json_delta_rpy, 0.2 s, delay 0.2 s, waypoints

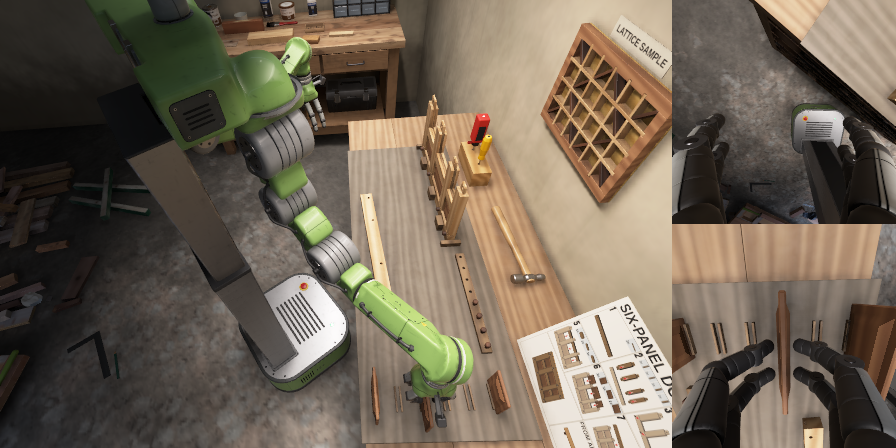R 127 -639 102, 0 0 -100, -82 57 0, 20, tips 18 -18 147, 18 18 147, -18 18 146, -18 -19 146. L 426 314 230, 0 0 -100, 0 -100 0, 126, tips 18 74 147, 18 -74 147, -18 -74 147, -18 74 147. Base. Camera -100 -702 989, 31 54 -78, 81 -58 -8

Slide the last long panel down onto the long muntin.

{"right": {"position": {"x": 0.2, "y": 0.0, "z": -0.3}, "grip": 0.04, "thumb": {"thumb_x": 0.0, "thumb_y": 8.4, "thumb_z": 0.0}, "index": {"index_x": 0.0, "index_y": -7.9, "index_z": 0.1}, "middle": {"middle_x": 0.0, "middle_y": -7.5, "middle_z": 0.1}, "ring": {"ring_x": 0.0, "ring_y": 6.1, "ring_z": 0.0}}, "left": {"position": {"x": 0.6, "y": 0.9, "z": -0.5}, "rotation": {"roll": 0.0, "pitch": -0.1, "yaw": 0.0}}, "base": {"forward": 0.1, "left": 0.1, "turn_left": 0.0}}
